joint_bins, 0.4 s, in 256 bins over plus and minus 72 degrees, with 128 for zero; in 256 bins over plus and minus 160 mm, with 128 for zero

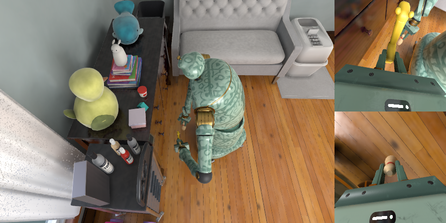R joints 37 23 -82 69 19 -41 30, 323 -112 173, 11 20 -97, 86 -52 -1, 29. L joints 24 65 -61 113 103 -12 -81, 353 175 401, 21 -75 -63, -97 -26 -1, 21. Torso joints 13. Camera 318 780 1833, 9 -53 -84, -100 -7 -6

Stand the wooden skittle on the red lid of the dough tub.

122 149 138 177 137 94 146 0 97 133 159 142 53 132 205 0 128
